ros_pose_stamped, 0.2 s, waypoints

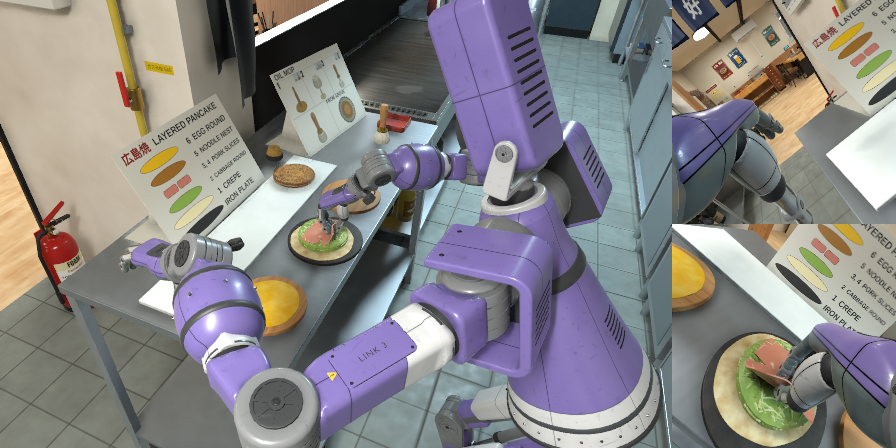R 521 -130 51, 0 0 -100, 94 33 0, 1, tips 15 41 123, 21 56 125, 4 57 125, -12 55 122. L 602 336 190, 34 0 -94, -94 0 -34, 96, tips 15 12 123, 21 -106 124, 4 -106 125, -13 -107 122. Base. Camera -31 699 824, 44 -67 -60, -83 -56 2
right_pose: {position: {x: 0.5214, y: -0.1298, z: 0.0514}, orientation: {x: 0.580, y: 0.815, z: -0.002, w: 0.000}}
right_gripper: {position: 0.0006}
right_thumb: {thumb_x: 0.0151, thumb_y: 0.0409, thumb_z: 0.1227}
right_index: {index_x: 0.0212, index_y: 0.0564, index_z: 0.1247}
right_middle: {middle_x: 0.0039, middle_y: 0.0566, middle_z: 0.1246}
right_ring: {ring_x: -0.0123, ring_y: 0.0554, ring_z: 0.1218}
left_pose: {position: {x: 0.6019, y: 0.3359, z: 0.1898}, orientation: {x: -0.695, y: 0.698, z: -0.122, w: 0.121}}
left_gripper: {position: 0.0960}
left_thumb: {thumb_x: 0.0151, thumb_y: 0.0120, thumb_z: 0.1231}
left_index: {index_x: 0.0211, index_y: -0.1057, index_z: 0.1242}
left_middle: {middle_x: 0.0040, middle_y: -0.1062, middle_z: 0.1253}
left_ring: {ring_x: -0.0125, ring_y: -0.1069, ring_z: 0.1215}
base: {forward: 0.0000, left: 0.0000, turn_left: 0.000}

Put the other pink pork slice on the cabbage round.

right_pose: {position: {x: 0.5197, y: -0.1310, z: 0.0514}, orientation: {x: 0.580, y: 0.815, z: -0.002, w: 0.000}}
right_gripper: {position: 0.0131}
right_thumb: {thumb_x: 0.0150, thumb_y: 0.0318, thumb_z: 0.1248}
right_index: {index_x: 0.0212, index_y: 0.0615, index_z: 0.1258}
right_middle: {middle_x: 0.0040, middle_y: 0.0616, middle_z: 0.1255}
right_ring: {ring_x: -0.0122, ring_y: 0.0619, ring_z: 0.1218}
left_pose: {position: {x: 0.6020, y: 0.3367, z: 0.1890}, orientation: {x: -0.695, y: 0.698, z: -0.122, w: 0.121}}
base: {forward: 0.0000, left: 0.0002, turn_left: 0.000}
